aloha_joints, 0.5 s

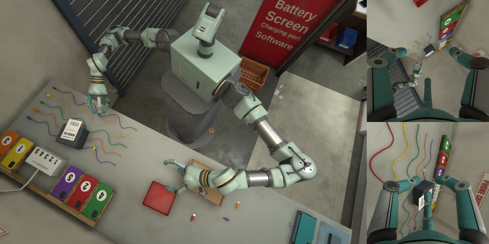R joints 33 66 -28 121 90 -59 49, 527 -264 1010, 64 53 -55, 69 -8 72, 36, tips 0 -26 147, 23 13 147, -22 13 147. L joints 118 77 -107 121 -81 52 51, 477 247 1123, 47 -64 -61, 86 49 14, 96, tips 0 56 147, 48 -28 146, -48 -28 147. Torso joints 367. Base. Camera 472 276 1857, -25 -20 -95, -70 72 3
[2.062, 1.351, -1.871, 2.105, -1.408, 0.902, 0.882, 0.67, 0.000, 0.056, 0.147, 0.048, -0.028, 0.146, -0.048, -0.028, 0.147, 0.576, 1.145, -0.480, 2.118, 1.563, -1.028, 0.847, 0.25, 0.000, -0.026, 0.147, 0.023, 0.013, 0.147, -0.022, 0.013, 0.147, 0.367, 0.000, 0.000, 0.000]

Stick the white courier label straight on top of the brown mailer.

[2.061, 1.348, -1.871, 2.104, -1.409, 0.900, 0.885, 0.67, 0.000, 0.056, 0.147, 0.048, -0.028, 0.146, -0.048, -0.028, 0.147, 0.576, 1.143, -0.481, 2.113, 1.564, -1.029, 0.844, 0.25, 0.000, -0.026, 0.147, 0.023, 0.012, 0.147, -0.023, 0.013, 0.147, 0.367, 0.003, -0.008, -0.038]
